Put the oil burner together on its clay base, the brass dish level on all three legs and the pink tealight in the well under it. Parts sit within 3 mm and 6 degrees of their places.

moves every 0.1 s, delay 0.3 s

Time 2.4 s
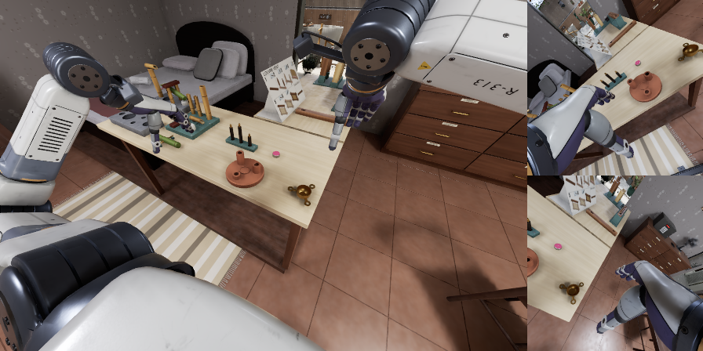C546 R547556341500600500550500587096t515488623i521606624m504606625r487607622l472604602e601520270 L438572358500600500450500413096t515512623i521394624m504394625r487393622l472396602e380576294

hold
Lm500502500
Li498500500m500519499r500511501l500502501
Li496500500m500544485r500542494l502524507
Li495500500m501554462r502563467l506554496
Lm502539457r503549448l507560467
Li498500500m501516471l505536455
Lm501503489l501509467
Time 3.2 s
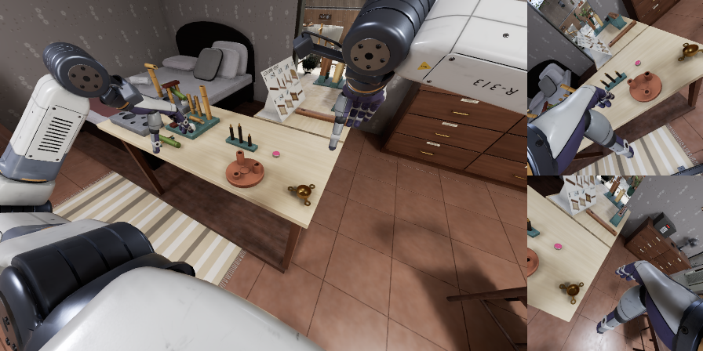C546 R547556341500600500550500587096t515488623i521606624m504606625r487607622l472604602e601520271 L438572358500600500450500413090t515512623i519395624m504418622r487412622l472404606e380576294

Lm501501494l500499485
Lm500500495r500500498l500499496
Lr500499496l500499497e502503502
Lm500500499e505509506
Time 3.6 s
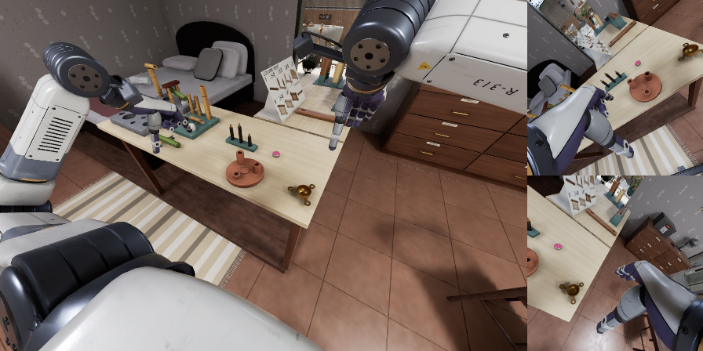C546 R547556341500600500550500587096t515488623i521606624m504606625r487607622l472604602e601520271 L438572358500600500450500413071t515512623i515395624m506456579r490461571l479462566e380576294

Le508513509
Le509514510
Le509513510
Le510513510
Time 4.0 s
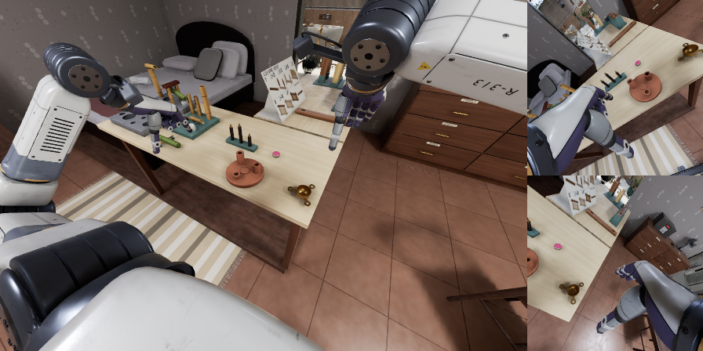C546 R547556341500600500550500587096t515488623i521606624m504606625r487607622l472604602e601520271 L438572358500600500450500413072t515512623i515394624m506457574r490460567l478461560e381578295

Le511514511
Le512514511
Le514513513
R502500500 L502501501500499500500t500494502i500506502e514513512
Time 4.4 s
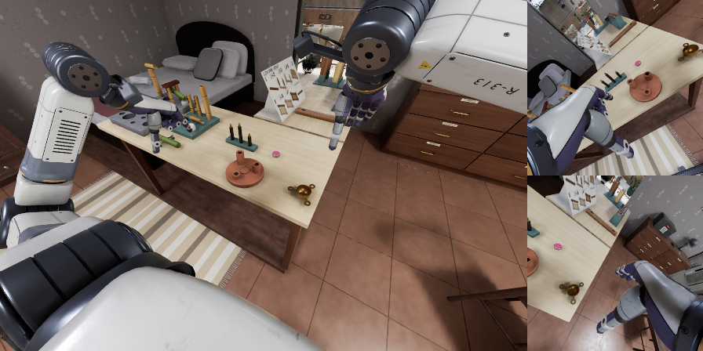C546 R547556341500600500550500587096t515488623i521606624m504606625r487607622l472604602e601520270 L438572358500600500450500413071t515512623i515394624m506457575r490460567l478461559e385583299

R510500499 L508506507500496499500t500488502i500511502e509508508
R521500499 L516512513500492498500t500489501i500512501
R534500498 L527518521501487497500t500489500i500511500
R543500497 L534523526502484496500t500491499i500510499
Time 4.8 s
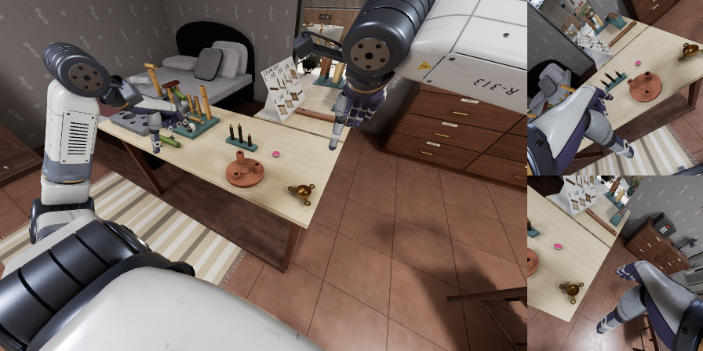C546 R547556341500600500550500587096t515488623i521606624m504606625r487607622l472604602e602520270 L438572358500600500451500413069t515511623i515396624m506457575r490460567l478461559e391589304

R549500497 L537525529502482495500t500490500i500511500
R548501497 L537525530501481495500t500499500i500501500
R540500497 L537526530501481495500t500486499i500513499m500500498r500500498l501500499e503478519
R530500498 L536526529502482495500t500497500i500503500m500500499r500500499l501500500e513490524
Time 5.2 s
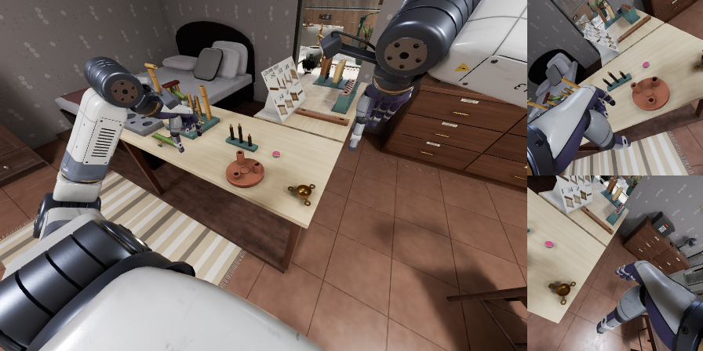C546 R560556340500600500550500587096t515488623i521606624m504606625r487607622l472604602e610522265 L448579367504600501466502406046t515496625i515412626m506457575r490460566l478461559e391588306

R520500499 L536526530502482494500t500497500m500500501e527509528
R513500500 L537526531502481494500m500500501r500500501e540524530
R507500500 L538526531502481495500
R504501500 L539526530502481495500
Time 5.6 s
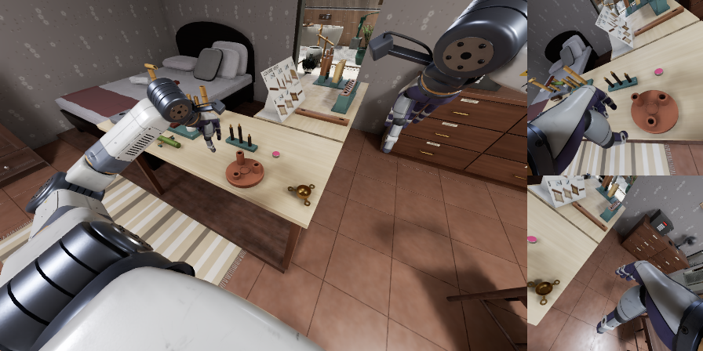C546 R576556339500600500550500587096t515488623i521606624m504606625r487607622l472604602e618525257 L463590379509599504492505400030t515485624i515424625m506457573r490460565l479461559e393581313

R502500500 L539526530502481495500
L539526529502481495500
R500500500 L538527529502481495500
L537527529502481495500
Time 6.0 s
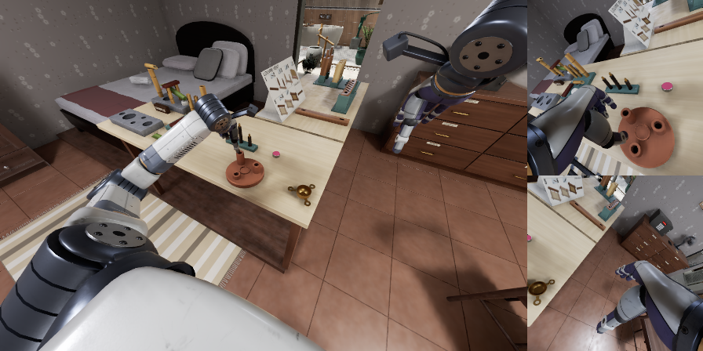C546 R580556339500600500550500587096t515488623i521606624m504606625r487607622l472604602e620526254 L479601392515598510519507402033t515486625i515420626m506457574r490460566l479461559e411592325

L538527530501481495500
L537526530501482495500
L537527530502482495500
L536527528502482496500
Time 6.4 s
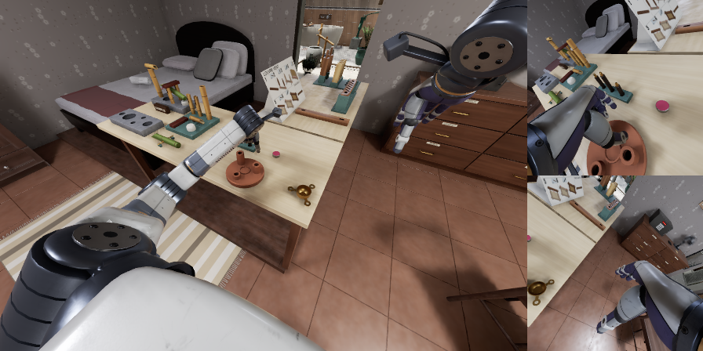C546 R580556339500600500550500587096t515488623i521606624m504606625r487607622l472604602e620526254 L495611404519597517545507411033t515486625i515420626m506457574r490460566l479461559e434601331

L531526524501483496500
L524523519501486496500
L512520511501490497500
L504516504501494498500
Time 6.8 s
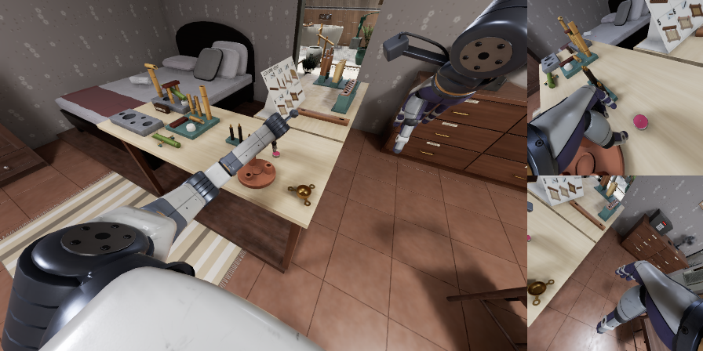C546 R580556339500600500550500587096t515488623i521606624m504606625r487607622l472604602e620526254 L511622417520595524567505426033t515486625i515420626m506457574r490460566l479461559e457602334

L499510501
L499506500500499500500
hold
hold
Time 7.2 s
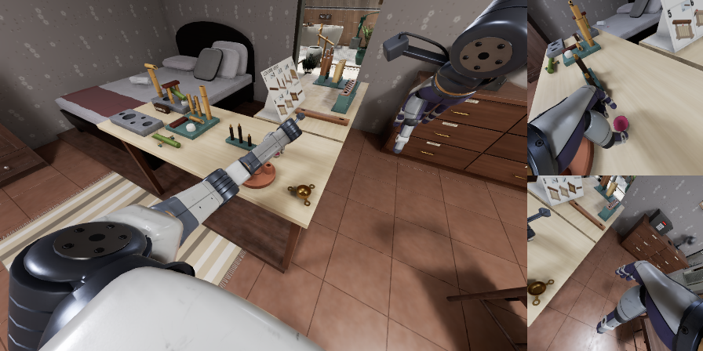C546 R580556339500600500550500587096t515488623i521606624m504606625r487607622l472604602e620526254 L517630422520594528577503437033t515486625i515420626m506457574r490460566l479461559e469600334

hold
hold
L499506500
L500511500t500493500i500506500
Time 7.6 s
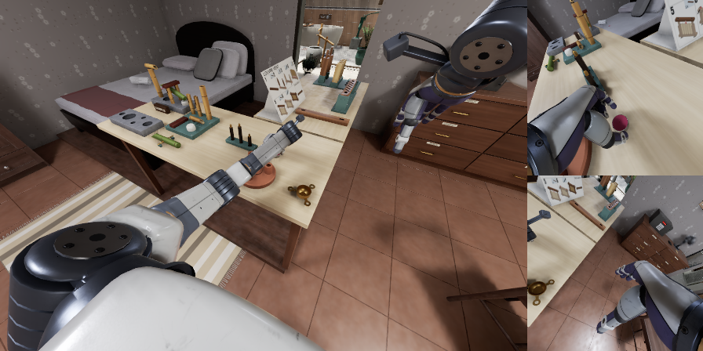C546 R580556339500600500550500587096t515488623i521606624m504606625r487607622l472604602e620526254 L517631422519594528578503437033t515486625i515420626m506457574r490460566l479461559e470601334

L500514500t500498500i500502500
L500512500t500493499i500507499m500500499r500500499l500500499
L500508499t500495500i500505500m500499500r500499500l500501500
Lm500500501
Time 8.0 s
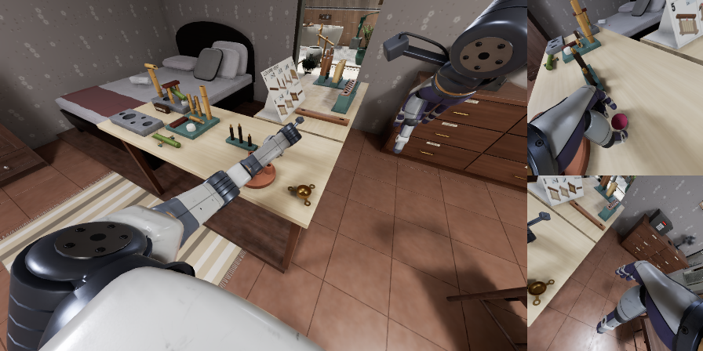C546 R580556339500600500550500587096t515488623i521606624m504606625r487607622l472604602e620526254 L517634422520594528578503437028t515483625i515423626m506457574r490460566l479461559e470601333

L500500500t500497500i500504500m500500501l500500501
Lt500496500i500505500
L499498500t500496499i500505499m500500499r500500499l500499500
L499491500t500490498i501509498m500500497r500500497l500500498
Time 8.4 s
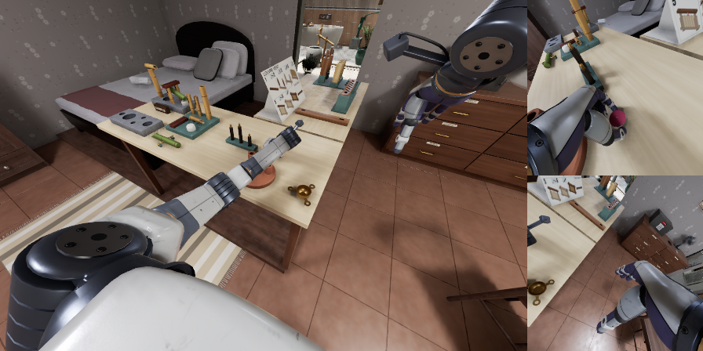C546 R580556339500600500550500587096t515488623i521606624m504606625r487607622l472604602e620526254 L517637422519594528578503437021t515478625i515428626m506457575r490459566l479461560e470602333

L497484498t501486496i502514496l501500497
L490480491500499500500t501486497m500500497r500500497
L480481482t501485497i501514497m500500497r500500497l501499497
L472481475500499500500m500500497
L466479470500499500500m500500497r500500497l500500498e461511494
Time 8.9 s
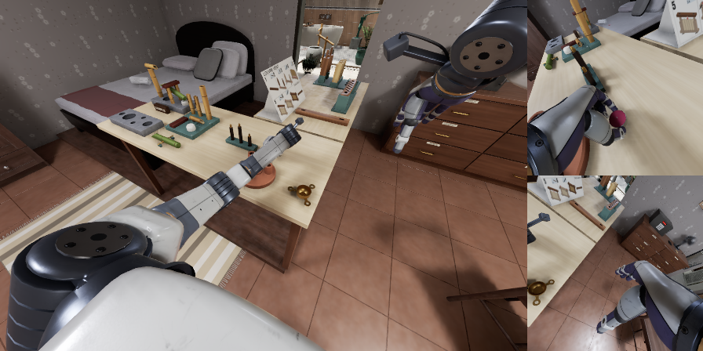C546 R580556339500600500550500587096t515488623i521606624m504606625r487607622l472604602e620526254 L517633422520594528578503437018t515477624i516430625m506456572r490459564l479461558e469602333

L464478468500499500500m500500497l500500498
L464477468499498500500t501486497m500500497r499500497l500500498
L464477468
L466478469m500500497r500499498l500499498
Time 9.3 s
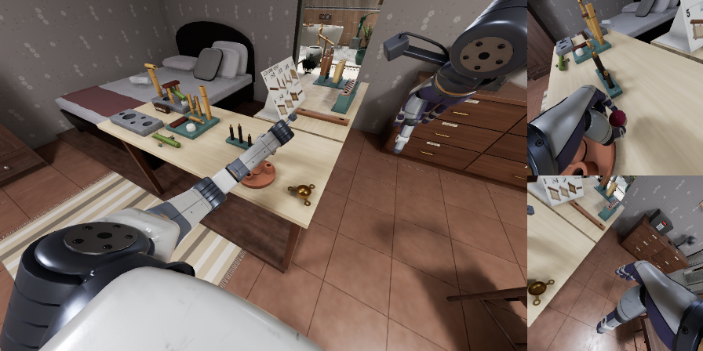C546 R580556339500600500550500587096t515488623i521606624m504606625r487607622l472604602e620526254 L506625412519594529579503439018t515476624i515430625m506456568r491459561l479460555e457606331

L471483475500499500500t500486497i502513497r500499498e472500494
L478486479t499508502i499496501m500500507r500501506l500501505e478498496
L485486484t499511503i498490503e468478508
L486492486499499501500m500500506e457461514
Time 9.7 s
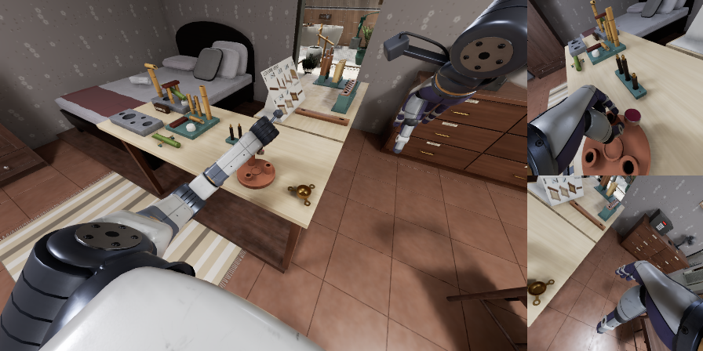C546 R580556339500600500550500587096t515488623i521606624m504606625r487607622l472604602e620526254 L492616400519594529580503440005t516466622i516435625m506456565r490459558l479460553e442609327

L485498489m500500502r500500502e464469508
L488504491499499500500m500500502r500500502l500500502e480488499
L495508495m500500502e493501496
L499508499m500500502e498503497
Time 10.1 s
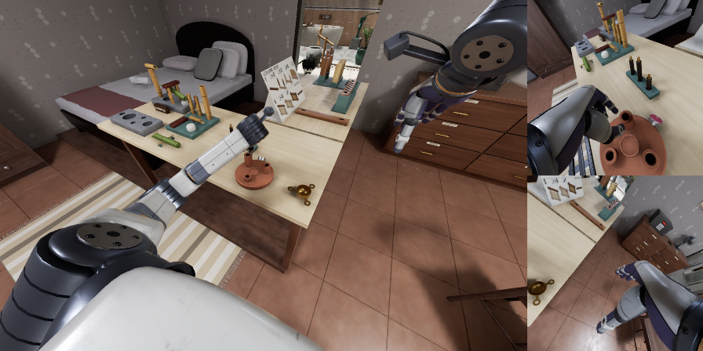C546 R580556339500600500550500587096t515488623i521606624m504606625r487607622l472604602e620526254 L484610392518594530581503441013t515473624i515432626m506457571r490460563l478461557e428601329

L500507501r500499501l501500501e500502498
L500504501m500499501
hold
hold
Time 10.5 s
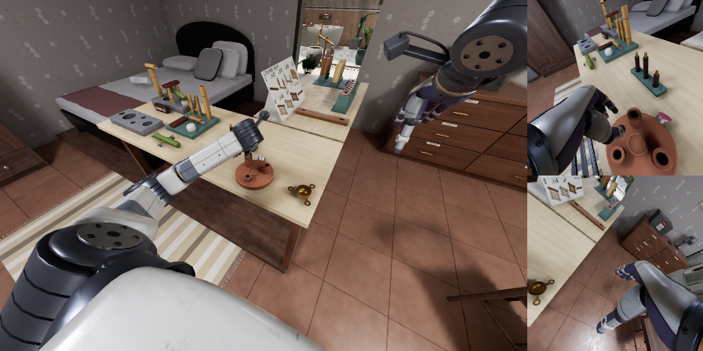C546 R580556339500600500550500587096t515488623i521606624m504606625r487607622l472604602e620526255 L481613390518594529581503442014t515474624i515432626m507457573r490460565l478461559e423599328

hold
L503493505496501500500t500504500i500497500
L507489511491502500500t500513500i500488500e513489514
L515493521487503500500t500512500e524486520
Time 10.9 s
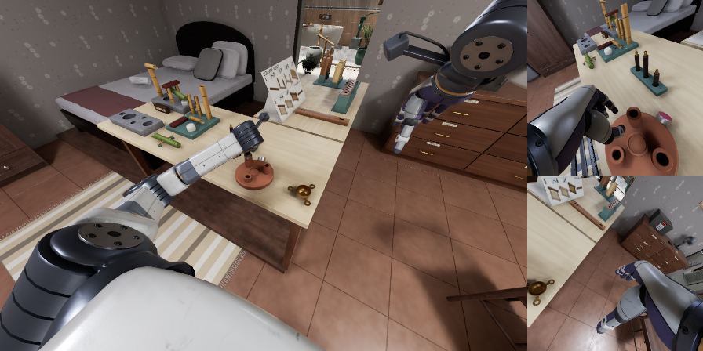C546 R580556339500600500550500587096t515488623i521606624m504606625r487607622l472604602e620526254 L481614390518594529581503441015t515474625i515432626m507456574r490460566l479461560e423599328

L522502529483505500500
L526507534482505500500
L527509535481505501500
L527512535481506501500
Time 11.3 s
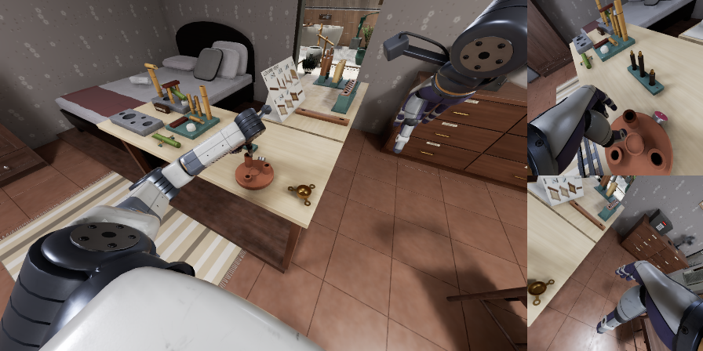C546 R580556339500600500550500587096t515488623i521606624m504606625r487607622l472604602e620526255 L484611394519597518580496440030t515484625i515422626m507456574r490460566l479461560e429596333

L525516532482506500500
L517526522483505500500
L508533513484505500500
L502530506488504500500
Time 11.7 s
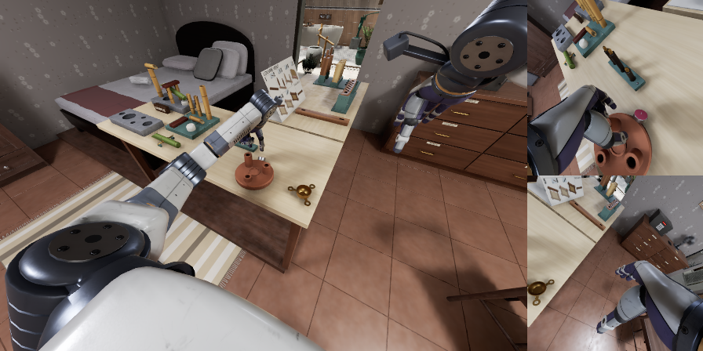C546 R580556339500600500550500587096t515488623i521606624m504606625r487607622l472604602e620526254 L495615407518598490575479437033t515487625i515420626m507456574r490460566l479461560e448589341

L500520502492502500500
L500512500
L500506500
hold
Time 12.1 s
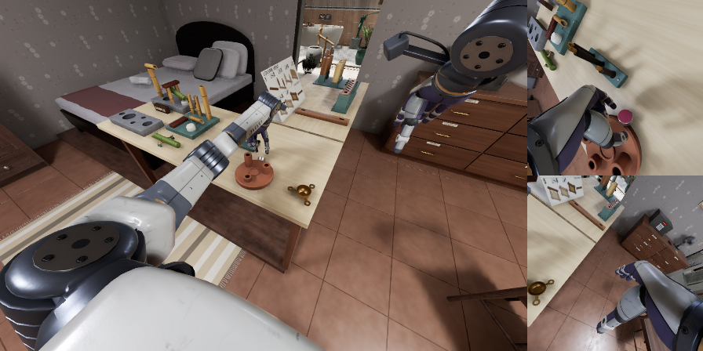C546 R580556339500600500550500587096t515488623i521606624m504606625r487607622l472604602e620526254 L500626413517592466570464438033t515487625i515420626m507456574r490460566l479461560e464582344

hold
hold
hold
L500505500
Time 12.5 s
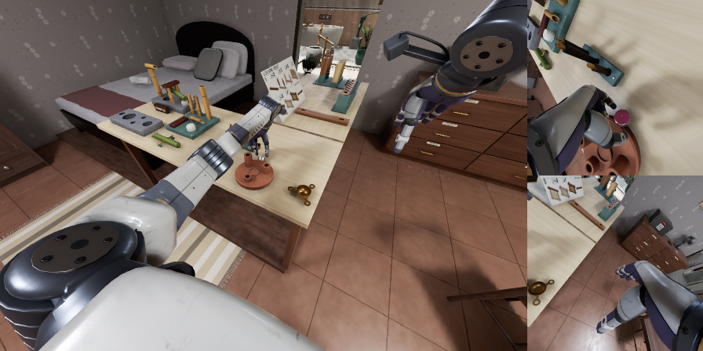C546 R580556339500600500550500587096t515488623i521606624m504606625r487607622l472604602e620526254 L500629413517591463570463439033t515487625i515420626m507456574r490460566l479461560e466582344

L500511500t500493500i500507500
L500513500t500497500i500502500
L500512500t500492499i501507499m500500499r500500499l500500499
Lt500496500i500507500m499500500r500501500l500501500
L501503499t500496500i500506500l500501500
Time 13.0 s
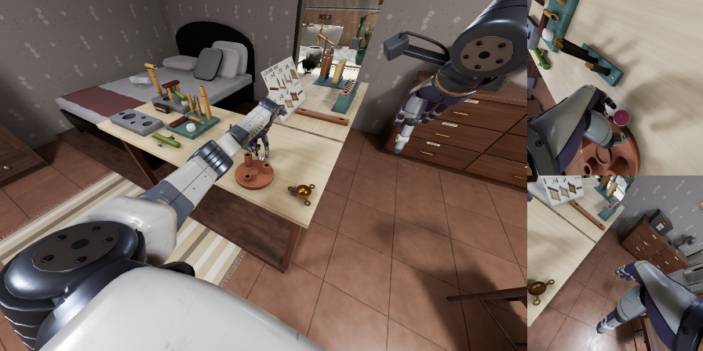C546 R580556339500600500550500587096t515488623i521606624m504606625r487607622l472604602e620526254 L500631413517591463570463439031t515485625i515422626m507456574r490460566l479461560e466582344

Lt500497500i500504500l500500501
L500500500t500496500i500502500r500499500l500499500
L500498500t500496499i500507498
L500489500504499500500t500491498i501512497m501500497r500500497l501500498
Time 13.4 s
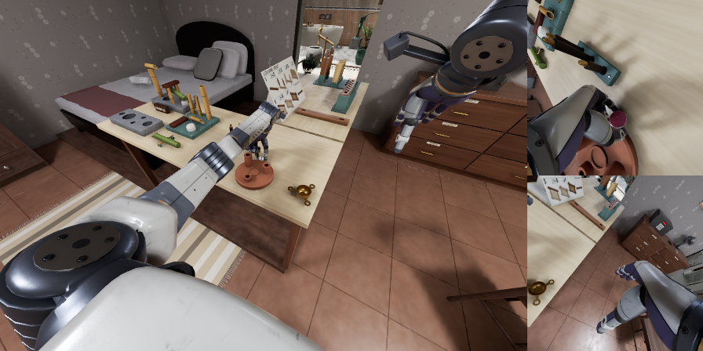C546 R580556339500600500550500587096t515488623i521606624m504606625r487607622l472604602e620526254 L500634413517591463570463439021t515479624i515429626m506456574r490460566l479462560e466583343

L500478499509497499500t501487497i502516496r500500497l501500497
L498468497514495498500t501486497m500500497r500500497e470509498
L497465493517495498500t501486497m500500497r500500497l501500497
L495467485518494498500m500500497r500500497
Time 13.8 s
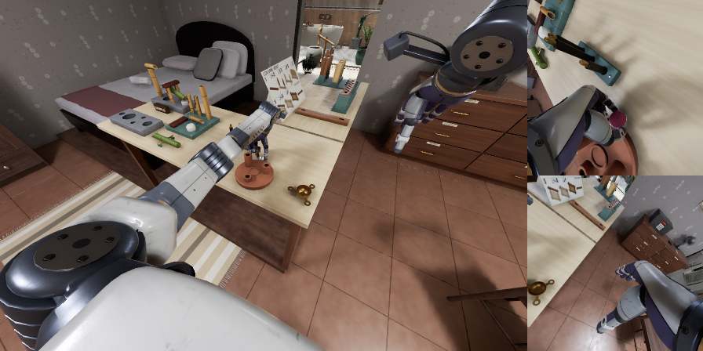C546 R580556339500600500550500587096t515488623i521606624m504606625r487607622l472604602e620526254 L500633413517592465571464439019t515479624i515431625m506456573r490460565l479461559e465584343

L494472476518494498500m500500497r500500497l500500498
L491479469518494498500t501486497m500500497r500500497l500500498
L490485464518494498500
L489489462518494498500m500500497r500499498l500499498
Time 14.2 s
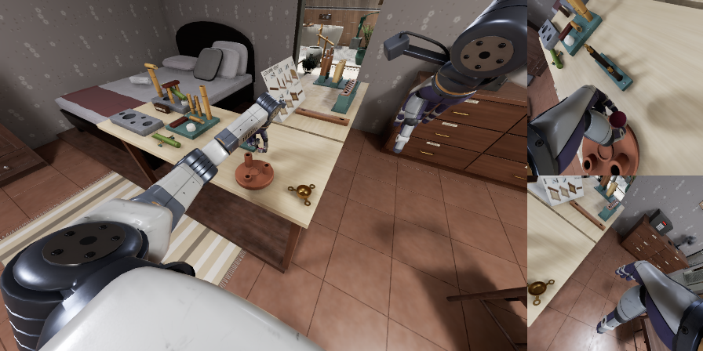C546 R580556339500600500550500587096t515488623i521606624m504606625r487607622l472604602e620526254 L499620410521597489574477437019t515478624i515432625m507456569r490460561l480461555e452589341

L489491463517494498500e469512484
L490494467516495498500e472506487
L493498474513496498500m500499498r499499499l500499499e474497493
L496505484510496499500e482497495
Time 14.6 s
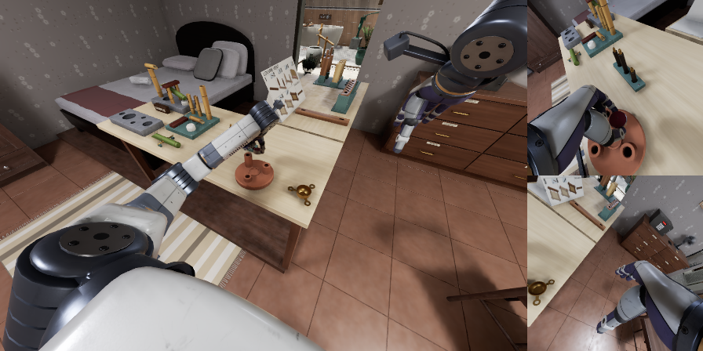C546 R580556339500600500550500587096t515488623i521606624m504606625r487607622l472604602e620526254 L495612397523596517579491440019t515478624i515432625m507456565r491460558l479460553e438597335

L498511494507497499500e491501495
L500511499r500499499l500499499
L500506500
L500502500
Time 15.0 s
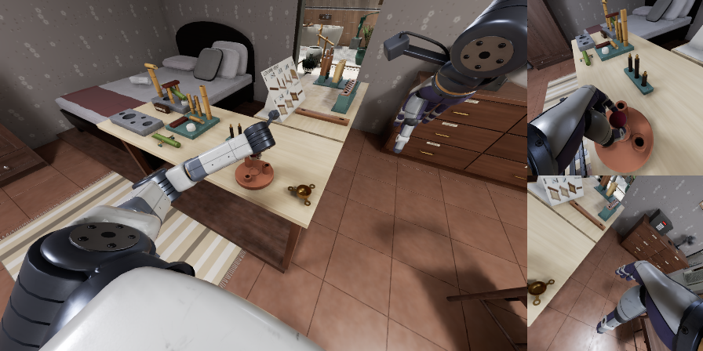C546 R580556339500600500550500587096t515488623i521606624m504606625r487607622l472604602e620526255 L492611387524590538583501445019t515478624i515432625m507455563r490459557l478459552e428597331

hold
hold
hold
L500508500500500499500
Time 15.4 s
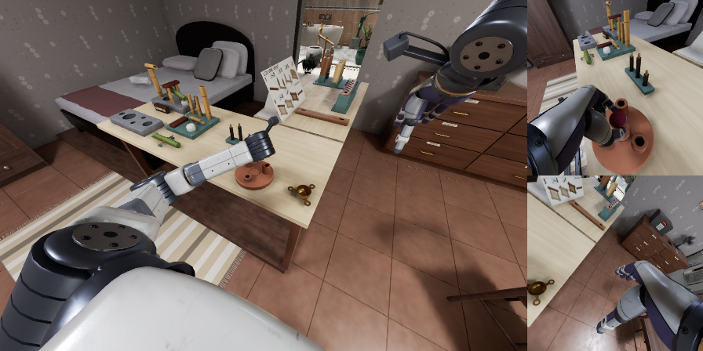C546 R580556339500600500550500587096t515488623i521606624m504606625r487607622l472604602e620526254 L492614387524588540584502446019t515478624i515432625m507455562r490458556l478458551e427598330

L500517500501500498500
L499526500
L499529500
L500527500
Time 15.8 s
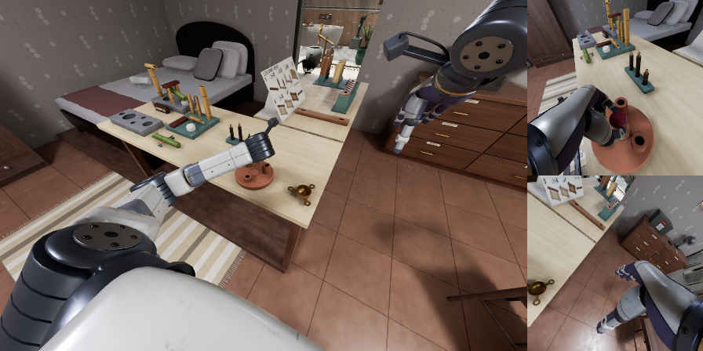C546 R580556339500600500550500587096t515488623i521606624m504606625r487607622l472604602e620526254 L492616387525588540584501445019t515478624i515432625m507455562r490458556l478458551e426599330

L501520500
L500514500e498502498
L500510499e498500499
L500505500
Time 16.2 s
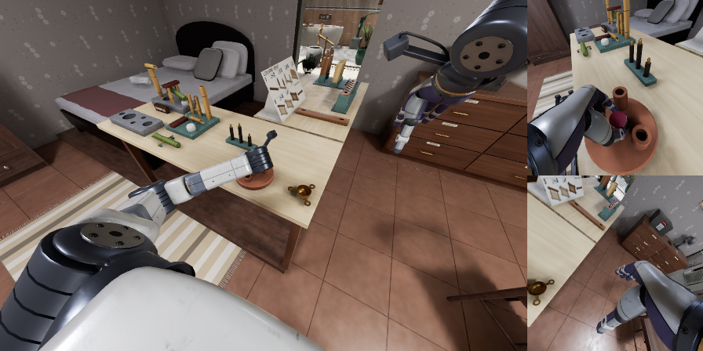C546 R580556339500600500550500587096t515488623i521606624m504606625r487607622l472604602e620526254 L492627387525588541584501445019t515478624i515432625m507455562r490458556l478458551e425602326

L500502500
hold
hold
Lt501493499i501507499
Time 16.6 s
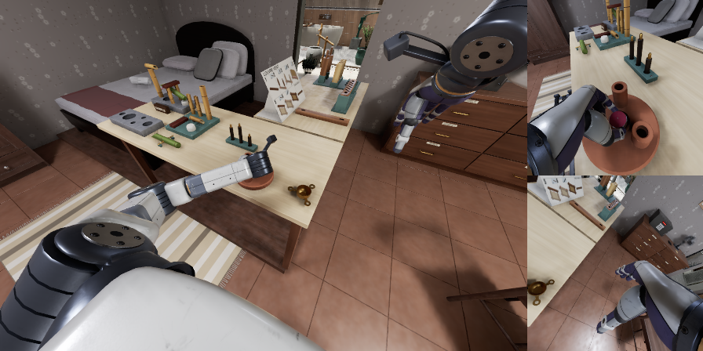C546 R580556339500600500550500587096t515488623i521606624m504606625r487607622l472604602e620526255 L492630387526587541584501446019t515478624i515432625m507455562r490458556l478458551e424603325

Lt500499500i500500501
Lt500502500i500498500
Lt500502500i500497500
hold
L500502500
L500496500t500502500i500495500
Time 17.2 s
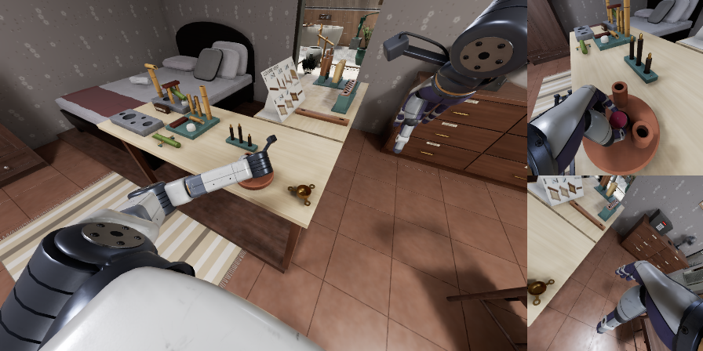C546 R580556339500600500550500587096t515488623i521606624m504606625r487607622l472604602e620526255 L492630387525587541584501446021t515480624i516431626m507455562r490458556l478458551e424603325

L500485500
L500470501t500500499i499496500m500500502r500501501l500501501
L500459501t500499500m500501506r500503503l500500503
L498462505m500502507r500501506l500501504
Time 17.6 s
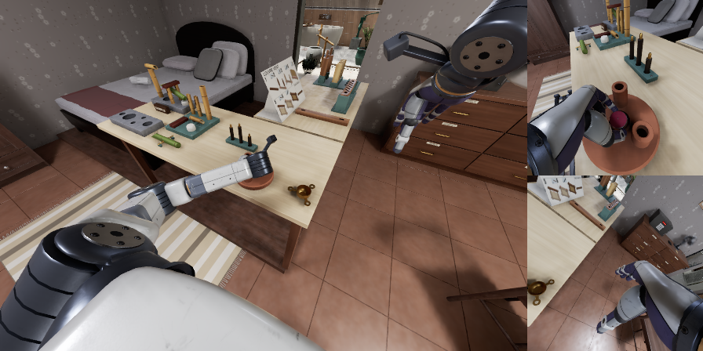C546 R580556339500600500550500587096t515488623i521606624m504606625r487607622l472604602e620526255 L492630387525588541584501445024t515481624i516429625m507455562r490458556l478458551e424603325

L496475512m500501507r500500505l501503504e501487509
L495489514m500500505r500501503l501502505
L497497508m500499504r500500502
Lr500500502
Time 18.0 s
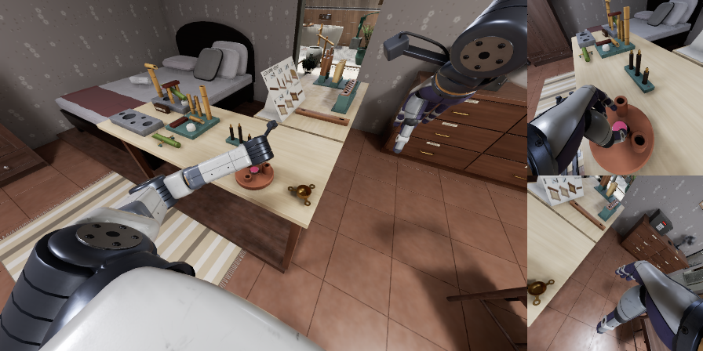C546 R580556339500600500550500587096t515488623i521606624m504606625r487607622l472604602e620526255 L492616388526587541584501445025t515482624i515425625m507457568r490460560l478459554e426599329

Lr500500502l500500502
L501500500r500500502
Lt500501500i500498500m500500501
R500500500 Lt500507501i501491501m499499510
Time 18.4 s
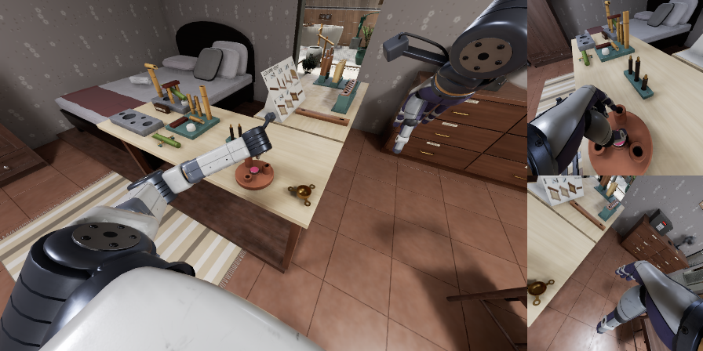C546 R580556339500600500550500587096t515488623i521606624m504606625r487607622l472604602e620526254 L490613391526588541584501445025t515481624i515425625m507456574r490460564l479461558e426597330

Lt500518502i504483502m498487534
Lt500526500i505476500m499457547
Lt500522497i506481498m500443536
Li505488498m502455515
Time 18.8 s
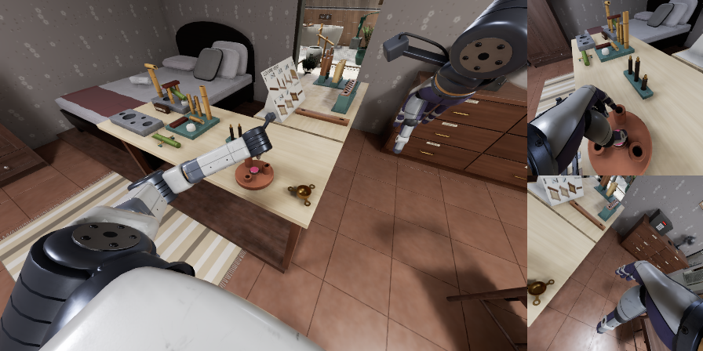C546 R580556339500600500550500587096t515488623i521606624m504606625r487607622l472604602e620526254 L490613391526588541584501445033t515486625i515418626m506456582r490460565l478461560e426597330

Lm501477501
hold
hold
hold
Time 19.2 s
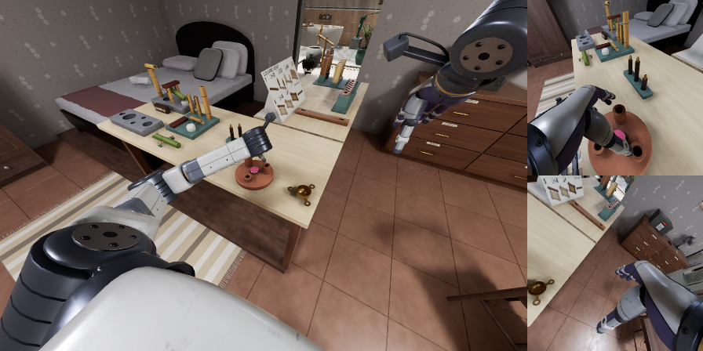C546 R580556339500600500550500587096t515488623i521606624m504606625r487607622l472604602e620526254 L490613391526588541584501445096t515511623i523396625m506399626r490460565l478461560e426597330

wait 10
L500498500t500498500i501501500m500502500
L500489500499501501500t500484501i501512500m500512500
L500478500498503502500t500484501i500511500m500512500
L501465501497504504500t500486500i500509499m500512500e504483513
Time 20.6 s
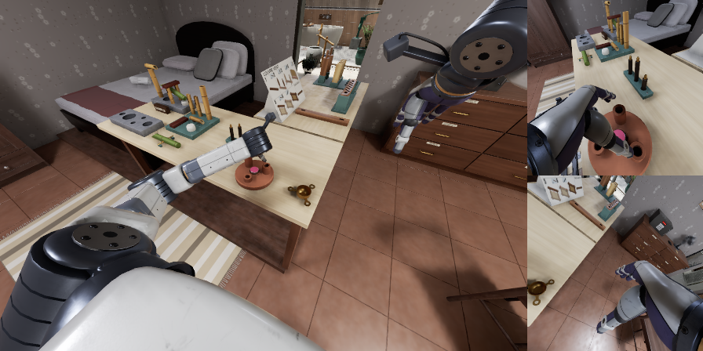C546 R580556339500600500550500587096t515488623i521606624m504606625r487607622l472604602e620526254 L490613391526588541584501445096t515512623i523396625m506394625r490460565l478461560e426597330

L501456502497505505500t500487500i500510499m500512500e498459521
L499451506496506505500t500485500i500512500m500512500e494441524
L495449511495506505500t500485500i500512500m501512500e492440519
L493452521495506506500t500489500i500512500m501512500e500453514
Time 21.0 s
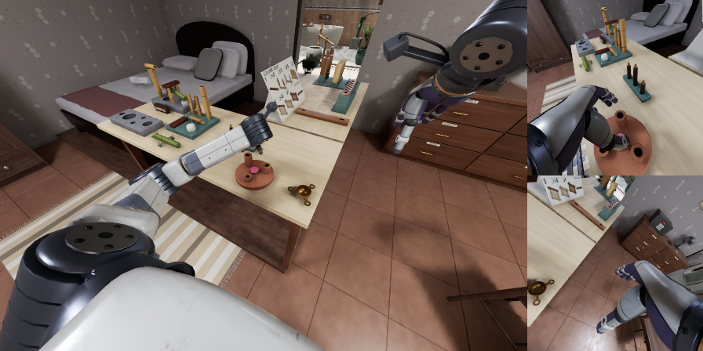C546 R580556339500600500550500587096t515488623i521606624m504606625r487607622l472604602e620526254 L491602391524590537581503442069t515494624i524410625m506409625r490460565l478461560e427593333

L490456532495507506500t500492500i500512500m500512500
L487469541495507506500t500501500i500501500m500501500
L485480548496507505500t501495499i500502500m500502499r500500499l501500498
L484492552496506506500t500501500m500502500r500500501l501500500
